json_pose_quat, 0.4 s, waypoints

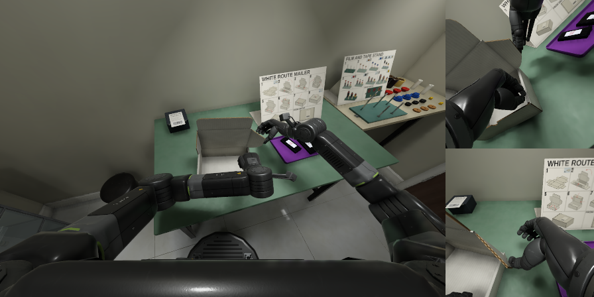R 535 -174 139, 2 60 -80, 100 -3 0, 57, tips 16 10 124, 21 82 126, 4 82 125, -13 82 121, -28 85 110. L 392 -121 90, 20 -2 -98, -98 -3 -20, 0, tips 14 -43 124, 22 -52 125, 4 -50 125, -12 -51 122, -27 -53 109. Base. Head 0 52. Camera 68 -1 643, 62 0 -79, 0 -100 0
{"right": {"position": [0.535, -0.174, 0.139], "rotation": [0.217, -0.682, -0.661, -0.227], "gripper": 0.057, "thumb": [0.016, 0.010, 0.124], "index": [0.021, 0.082, 0.126], "middle": [0.004, 0.082, 0.125], "ring": [-0.013, 0.082, 0.121], "little": [-0.028, 0.085, 0.110]}, "left": {"position": [0.392, -0.121, 0.090], "rotation": [0.062, -0.715, 0.692, -0.078], "gripper": 0.000, "thumb": [0.014, -0.043, 0.124], "index": [0.022, -0.052, 0.125], "middle": [0.004, -0.050, 0.125], "ring": [-0.012, -0.051, 0.122], "little": [-0.027, -0.053, 0.109]}, "base": [0.000, 0.000, 0.000], "head": [-0.001, 0.900]}

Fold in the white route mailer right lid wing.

{"right": {"position": [0.510, -0.159, 0.138], "rotation": [0.274, -0.659, -0.641, -0.283], "gripper": 0.066, "thumb": [0.015, 0.002, 0.124], "index": [0.021, 0.083, 0.126], "middle": [0.004, 0.083, 0.125], "ring": [-0.013, 0.084, 0.121]}, "left": {"position": [0.389, -0.118, 0.073], "rotation": [0.062, -0.715, 0.694, -0.060], "thumb": [0.015, -0.046, 0.122], "index": [0.021, -0.051, 0.124], "middle": [0.004, -0.049, 0.125], "little": [-0.027, -0.054, 0.109]}, "head": [0.001, 0.899]}
